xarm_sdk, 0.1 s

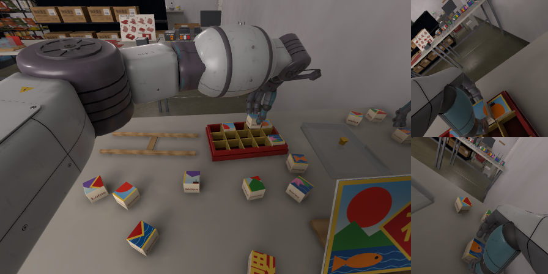R 501 -908 55, 0 0 -100, 97 -26 0, 52, tips 22 22 154, 30 94 155, 5 94 154. L 730 -396 79, -7 12 -99, -98 20 9, 39, tips 21 -28 153, 30 -88 155, 5 -88 155. Base. Camera 266 -29 431, 73 -25 -63, -33 -94 0
right.set_servo_cartesian([501.2, -908.4, 55.0, -179.8, 0.1, 75.0])
right.set_gripper_position(373)
right.move_thumb(21.8, 21.6, 153.6)
right.move_index(29.7, 94.4, 154.9)
right.move_middle(5.5, 94.2, 154.1)
left.set_servo_cartesian([730.4, -396.2, 79.4, 174.9, 5.8, -102.2])
left.set_gripper_position(281)
left.move_thumb(20.6, -28.2, 152.9)
left.move_index(29.7, -88.0, 154.5)
left.move_middle(5.3, -87.9, 154.6)
base.move(0.0, 0.0, 0.0)

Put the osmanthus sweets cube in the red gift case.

right.set_servo_cartesian([501.5, -907.9, 51.3, -179.8, 0.1, 75.0])
right.set_gripper_position(374)
right.move_thumb(22.0, 20.9, 153.6)
left.set_servo_cartesian([727.7, -392.5, 73.8, 177.4, 3.2, -102.0])
left.set_gripper_position(175)
left.move_thumb(20.9, -38.3, 151.0)
left.move_index(29.8, -82.1, 153.5)
left.move_middle(5.6, -83.6, 153.3)
base.move(0.0, 0.1, 0.0)
